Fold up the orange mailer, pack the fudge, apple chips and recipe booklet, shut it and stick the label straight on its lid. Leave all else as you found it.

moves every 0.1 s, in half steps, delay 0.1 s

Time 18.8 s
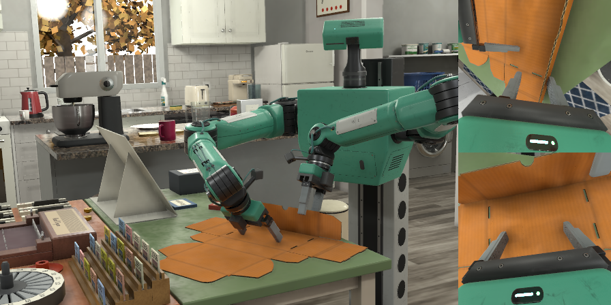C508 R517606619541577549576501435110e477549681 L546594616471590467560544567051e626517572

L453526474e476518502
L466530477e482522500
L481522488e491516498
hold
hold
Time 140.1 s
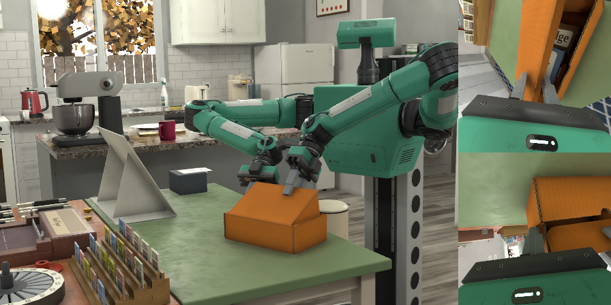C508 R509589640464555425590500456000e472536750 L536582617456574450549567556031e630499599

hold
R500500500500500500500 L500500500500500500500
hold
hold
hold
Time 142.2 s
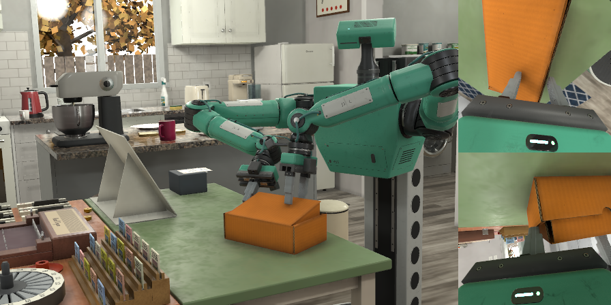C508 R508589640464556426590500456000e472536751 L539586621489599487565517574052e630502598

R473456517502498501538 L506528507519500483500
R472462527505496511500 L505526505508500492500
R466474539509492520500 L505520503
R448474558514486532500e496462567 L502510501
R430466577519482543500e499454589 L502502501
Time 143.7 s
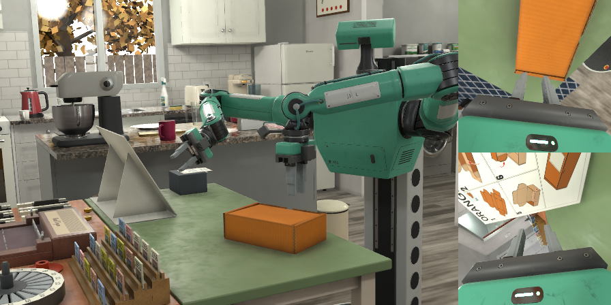C508 R455569697444539427543589514038e483530825 L538574599498600498566503575030e632505597

R449498560515486536500
R470496536510492522500 L502500500
R487498515505496511500
R497498505
hold
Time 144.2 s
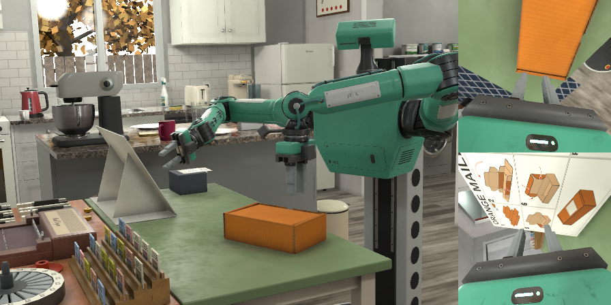C508 R444569708442533425520595526038e493538840 L538574599498600497566503575030e632505597

hold
hold
hold
R503496497 L504498499
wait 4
L503498497 B499501498
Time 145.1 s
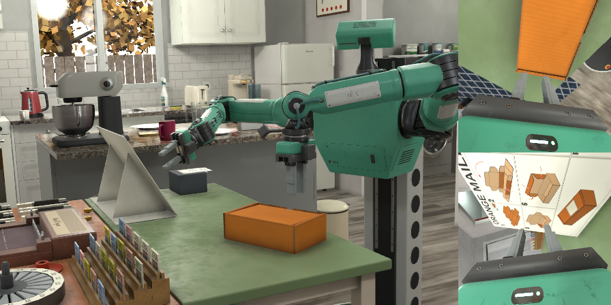C508 R445569708442533425520595526038e492538839 L538574599498600497566503575030e633505597

L504500493500498502500 B498501497
L508500492 B497502495
L510498489500496500500 B496503493
L507498488 B495504491
L509498486500496500500 B495504490
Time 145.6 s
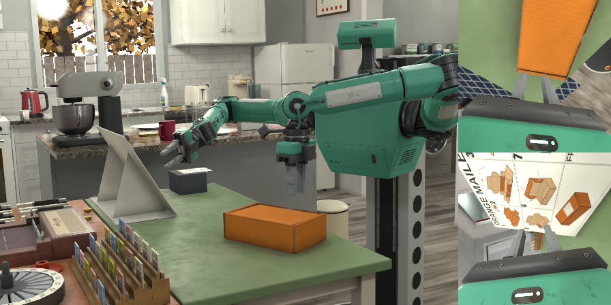C508 R446569711441533426520595526038e495538842 L538574599497600497565504576030e633505596

L511498485500494500500 B494505488
L512498483500494500500 B493506487
L514498480500494500500 B492506485
L517498475500494500500e508496498 B491507484
L515500476500494500500e508496498 B490507483
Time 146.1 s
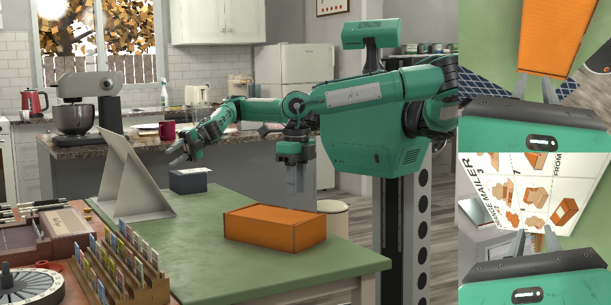C508 R449569721437533429522595525038e505538848 L538574599498600498565503576030e633506596

L516498473498492500500e509504496 B490508482
L516500471500492500500e509510494 B489508480
L515498470500492500500e511506495 B489509479
L519498469500490500500e513504495 B488509478
L520498471500490500500e513504495 B488510478
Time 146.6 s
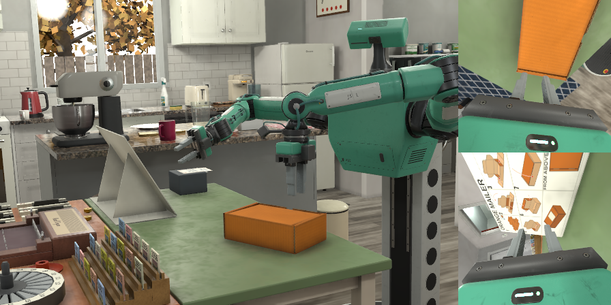C508 R455569735432533434523595523038e520538858 L538574598498600497565504576030e633506595

L519500469500492500500e513502495 B488510477
L519498467500492500500e513502495 B487510477
L518498465500490500500 B487510476
L521498466498490500500 B487510476
L521498466498490500500 B487510476
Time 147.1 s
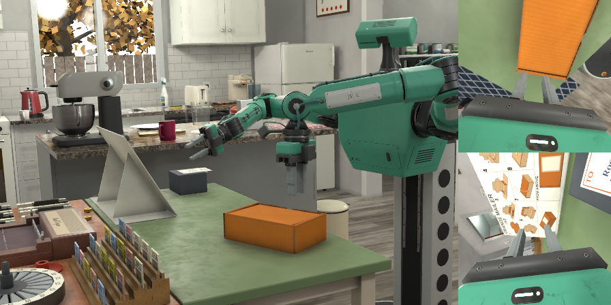C508 R464569751427533440525595521038e539538867 L538574599498600498565503576030e633507594

L521500466500490500500 B487510476
L519498467500490500500 B487510476
L519498467500490500500 B487510476
L519498469500492500500 B487510477
L519498469500492502500e515498494 B488510477
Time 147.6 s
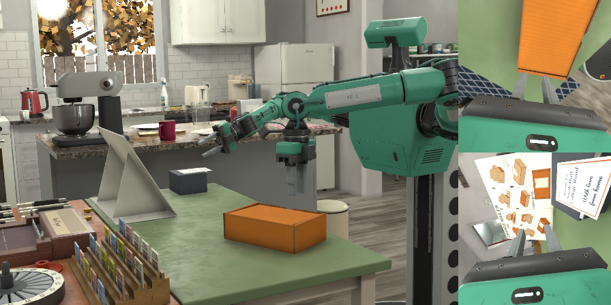C508 R474569767421533447527595518038e560538876 L538574599498600497565504576030e633508592

L517500467500490502500e513500495 B488510478
L515498470500490500500 B489509478
L518500471500492498500 B489508479
L516498473500494500500 B489508481
L515500476500494500500 B490508482
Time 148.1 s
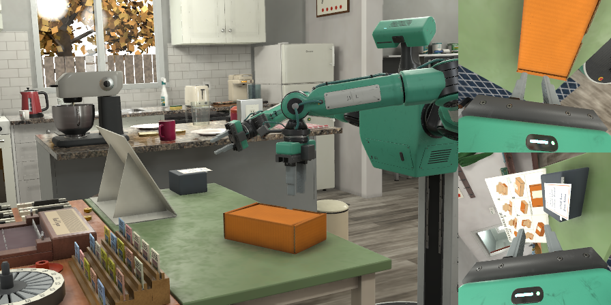C508 R485569780417533454529595516038e579538882 L538574599498600497565503576030e632509590

L515498476500492500500 B491507483
L513500476500492500500 B491507484
L512500481500494500500 B492506486
L512498483500496500500 B493506487
L510498483500496500500 B494505488
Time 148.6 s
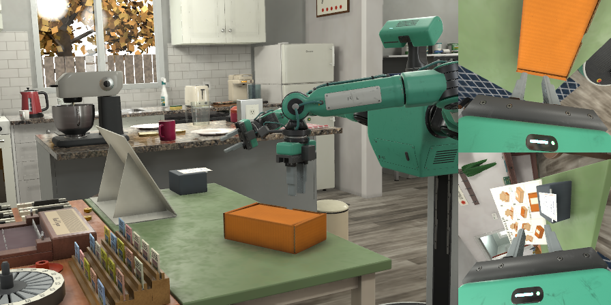C508 R493569789415533459529595514038e594538885 L538574599498600498565503576030e633510589

L507498486500496500500e504498499 B495504490
L507498488e502492501 B496503492
L506498492498498500500e502498500 B496503494
L505498495e500502500 B497502495
L505498497500498500500 B498501497
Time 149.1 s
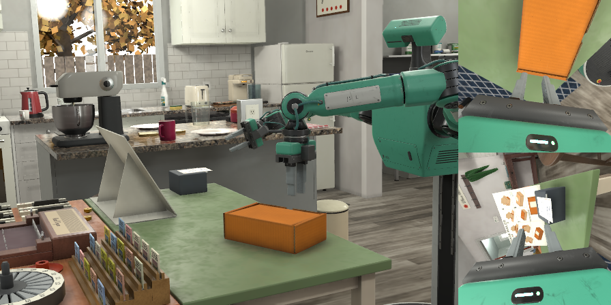C508 R498569794413533462530595513038e603538886 L538574599498600497565504576030e632509588

hold
L502498500
hold
L502498500
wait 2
R488512495499500504497
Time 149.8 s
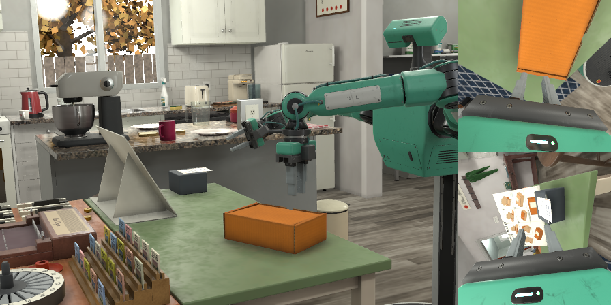C508 R499569794413533462530595513038e604538887 L538574599498600497565504576030e633509588

R472530486496500509500
R457550475493498514497
R446562472492498518500
R443566470492498518500
R447562470492498518497
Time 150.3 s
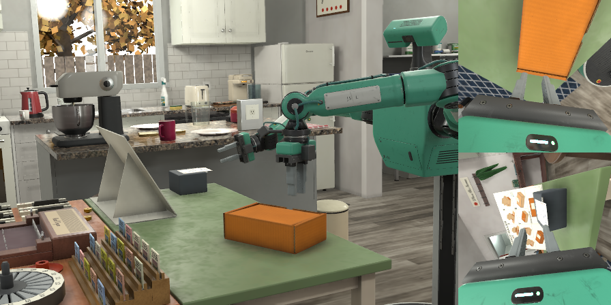C508 R487581789411521460519598509032e592537881 L538574599498600497565504576030e632509588

R457542473493498514500
R466520479494498510500
R471506484498500507500
R476502487499500504500
R486500495
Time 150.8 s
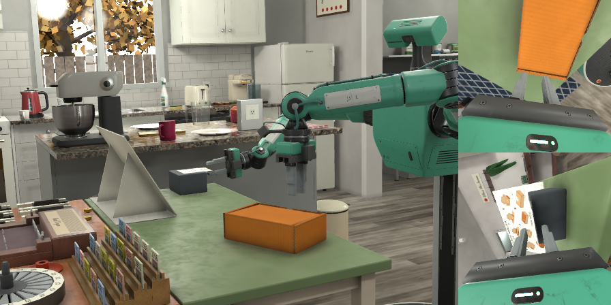C508 R476589783410509458508600504029e577543871 L538574599498600497565504576030e633509588

hold
hold
R502496500500500500497
hold
R502498500500500500497
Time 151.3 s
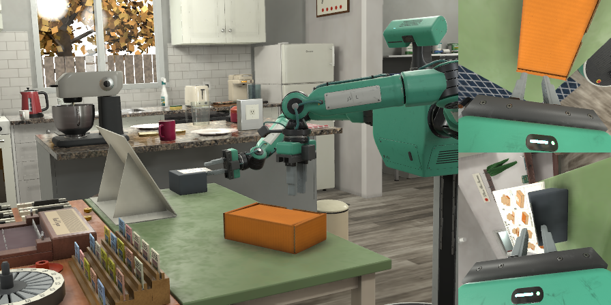C508 R475589783410509458508600504026e577543871 L538574599498600497565504576030e633509588

hold
R502498501500502500497
hold
R502498500500500502497
hold
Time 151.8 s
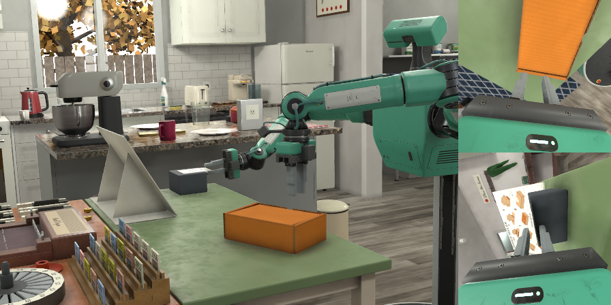C508 R475589783409509459508600504017e577543871 L538574599498600497565504576030e633509588

R502498500500500500497
hold
R502498500500500500497
hold
R502498500500500500497
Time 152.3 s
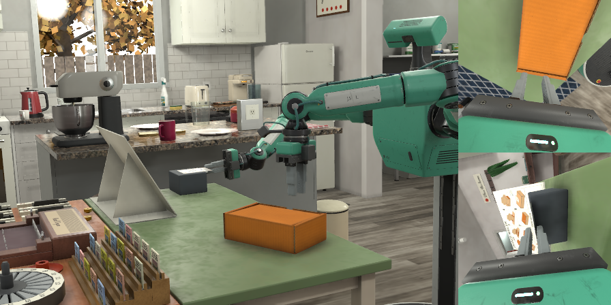C508 R475590783409509459508600504011e577543870 L538574599498600497565504576030e633509588

hold
R502496500500500500497
hold
hold
hold
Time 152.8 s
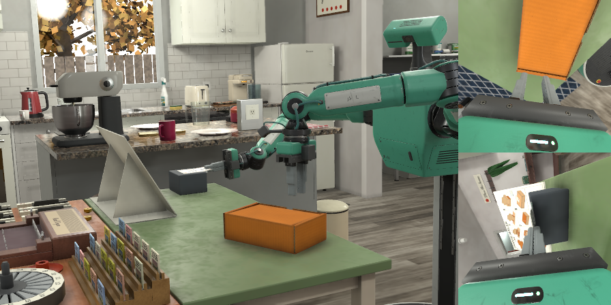C508 R475589783409509459508600503000e577543870 L538574599498600497565504576030e633509588

R504486501503500495500
R507468504506500490500
R512446507509500486500
R519434502509498479500
R530426470509496479500
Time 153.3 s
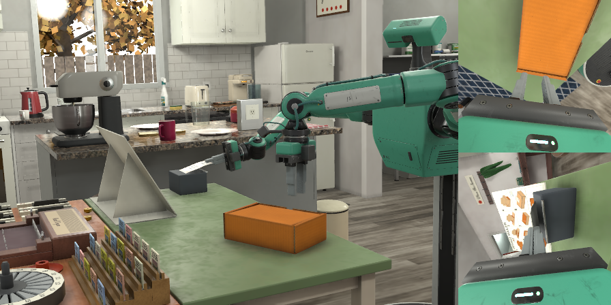C508 R477582784410519460517598508000e580539873 L538574599498600497565504576030e633509588

R537428433510494481500
R540450402507492486500
R540472383502492493500
R538484376501492498500
R537486374500490500500
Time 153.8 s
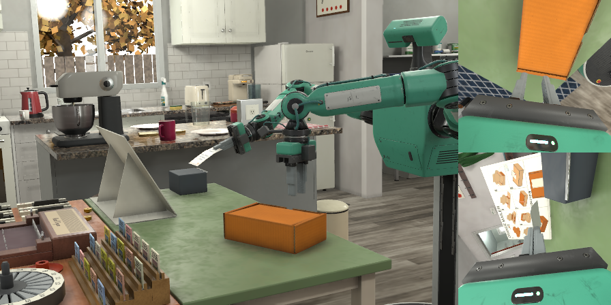C508 R486569761416532455528595515000e574525867 L538574599498600497565504576030e633509588

R540486375500490498500
R540486375500490498500e438476412
R540486375500490500500e440476404
R540490375500490500500e445480400
R538494376500490498500e450486395
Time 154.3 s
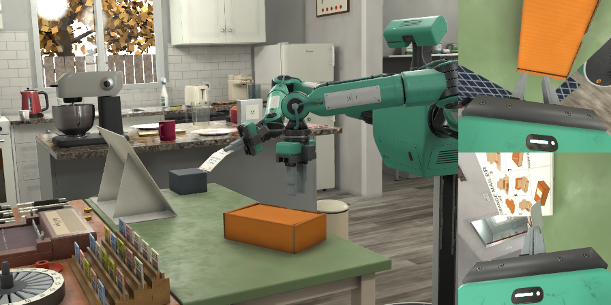C508 R496566727421533448527594519000e557519845 L538574598498600497565504576030e633509588

R538496378500490498500e456490393
R540496377500490500500e462494392
R542496377502490500500e469494388
R540496377501490498500e477496386
R540498377500490498500e483498387
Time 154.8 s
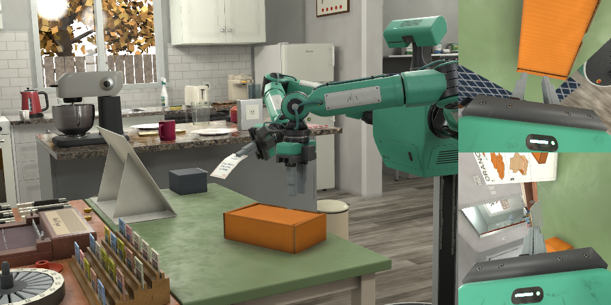C508 R506565693427535442527594522000e546516815 L538574598498600497565504576030e633509588

R541500379500490498500e489502387
R541502379500490500500e495506388
R539504380500490500500e502510388
R539506380500490498500e508514389
R539506381500490498500e515516391
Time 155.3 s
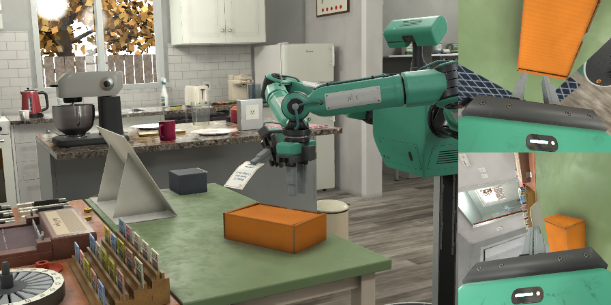C508 R516566659433536435526593525000e544516784 L538574598498600497565504576030e633509588

R540508383500490500500e521520392
R540510383502488500500e527522393
R535514391501490498500e530528402
R523524424500494498500e524530428
R509530461
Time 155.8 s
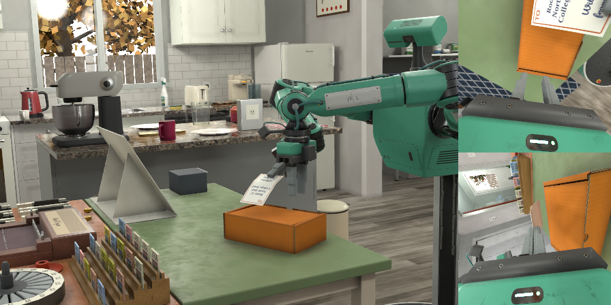C508 R526570627439538430525593529000e550521755 L538574598498600497565504576030e633509588

R501520487
hold
hold
R501498504
hold
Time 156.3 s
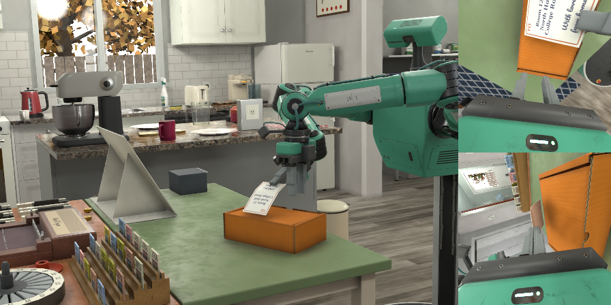C508 R526574623440538430525593529000e552525750 L538574598498600497565504576030e633509588

hold
R499498506
R499498506
R499498506
hold
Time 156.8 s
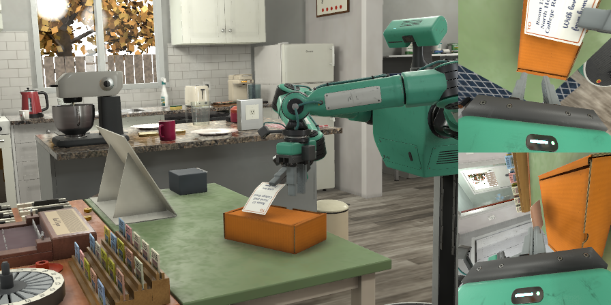C508 R526574624440538430525593529000e552525750 L538574598498600497565504576030e633509588

hold
R503500503 L499498504
R507510504 L485506516
R514524507499500502500 L468514530501500498500
R515530511497500503500 L449526545503500497500
R512532514495500505500 L436534559505500497500
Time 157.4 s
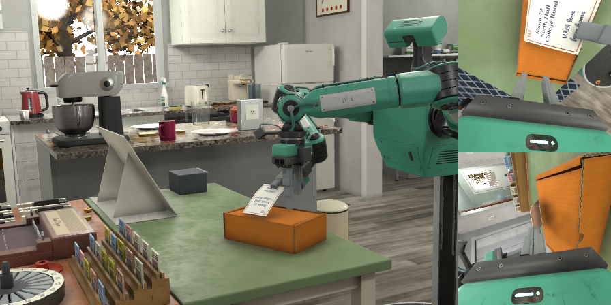C508 R527577624439537430524593528000e551527750 L535576601498600498565503576030e628510590

R510532514493500506500 L431534562505500497500e416522553
R511532512493500506500 L437534556503500497500e421524554
R509530510495500505500 L460534539e443524538
R508526508495500503500 L482536519
R505514505497500503500 L495532505
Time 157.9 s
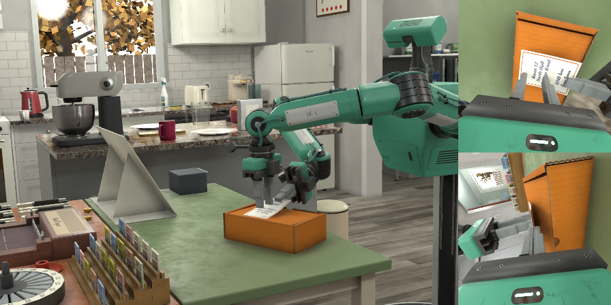C508 R530587627438531428520595524000e550537752 L519586615502600502565497576030e610515602

R504504501498500500509 L501528504
R502494501500500500500 L503514503
R500494502
L500510502501498498500
R503496505
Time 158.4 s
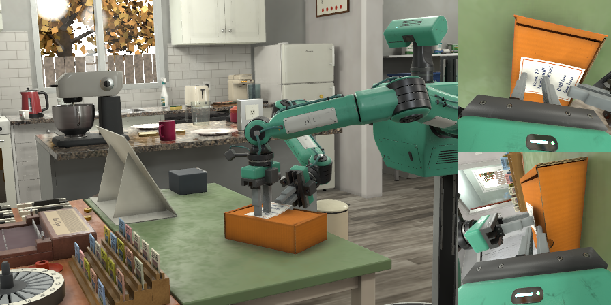C508 R530588628438529427519596522008e549539752 L518591616501600501565499576030e609518602

R513492521
R522484542501500498500e490476525
R513468561510500491500
R495454573519500485500 L502508501
R468448573524498480500 L502498501
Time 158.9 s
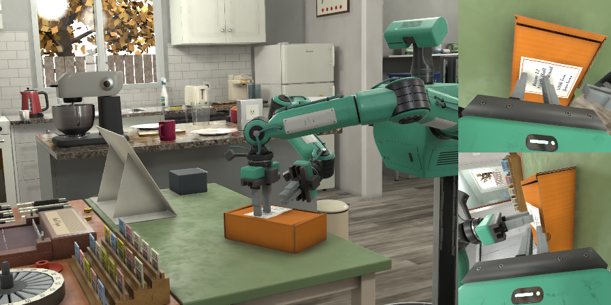C508 R534585636438533429521594525008e547533758 L518591616501600502565498576030e609519602

R449452568525498477540e500398558 L505484505e499488504
R439452564525500477540e510398549 L517478519
R440454566524500480540e516408541 L531482534
R437460565524500480534e519426535 L537498541
R434464559524500480500e513452528 L532508540
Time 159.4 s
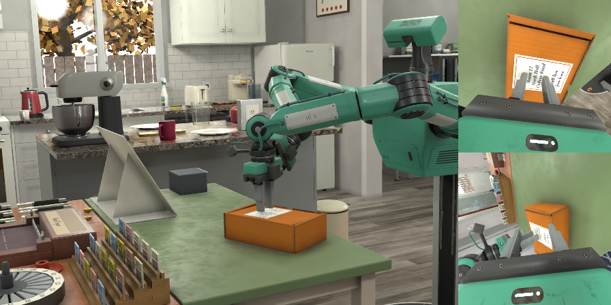C508 R520573654448560439538580546061e548507774 L521588620502600502565497576030e611515601

R449474545519500483500e505480519 L521520526
R467484533512500489500e499496513 L507522511
R486492518507500494500e499502504 L502514501
L502510501
hold
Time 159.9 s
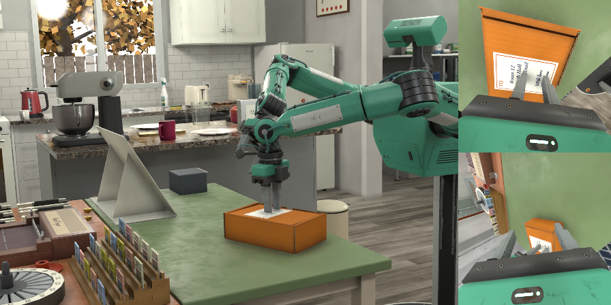C508 R509566665456574449548567556077e550499780 L525591625501600502565498576030e613514599

R500500500
hold
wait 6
L502496501
L502480501
R500498502 L506458501
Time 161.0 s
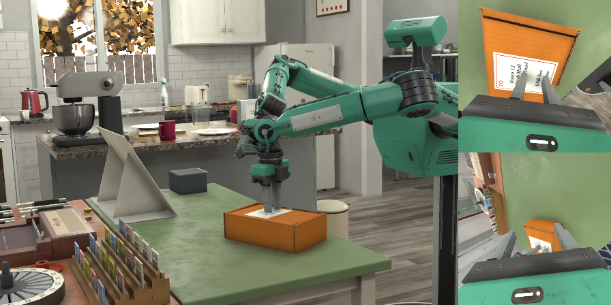C508 R508567665456574449548567557077e550499780 L525590625502600502565498576030e613515600

L516442500500500500540
L542442488497500505540
L570452473492500508540e569470461
L586460463490500509533e582470457
L588464462491502506500
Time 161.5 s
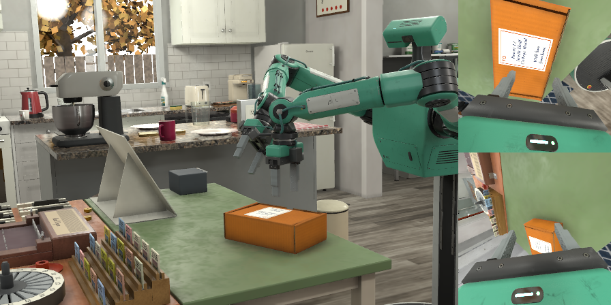C508 R508567665456574449548567557077e550499780 L536577620498600498565503576085e623508594

L588466462491500506500
L586466463491500506500
L584468465491500506500
L577470469491500506500e580506474
L556478478493500504500e556504484
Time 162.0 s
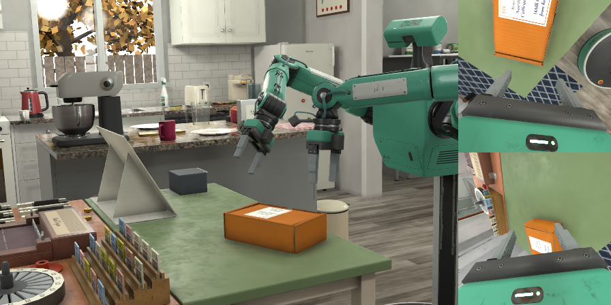C508 R508567665456574449548567557077e550499780 L559569609490599490564514575089e650507582

L534486488496500501500e529504493
L513494495
L504496499
hold
hold
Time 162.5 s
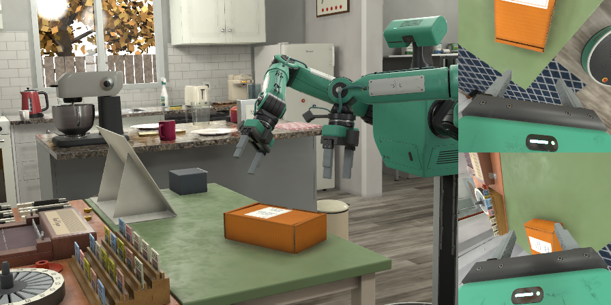C508 R508567665456574449548567557077e550500780 L565566606489599487564517575089e659508580

hold
R502498501
L499498504
L499498506
hold
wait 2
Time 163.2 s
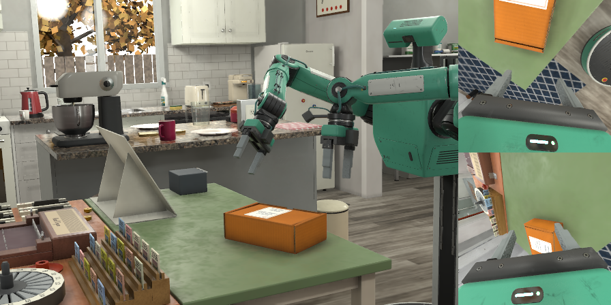C508 R508567664456574449548567557077e550499779 L565566607489599487564517575089e659507580

hold
hold
hold
hold
hold
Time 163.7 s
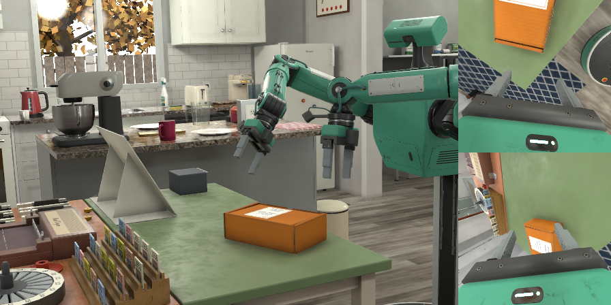C508 R508567664456574449548567557077e550499779 L565566607489599487564517575089e659507580

hold
hold
hold
hold
hold
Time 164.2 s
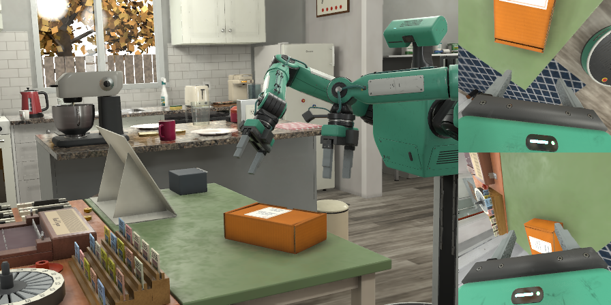C508 R508567664456574449548567557077e550499779 L565566607489599487564517575089e659507580

done
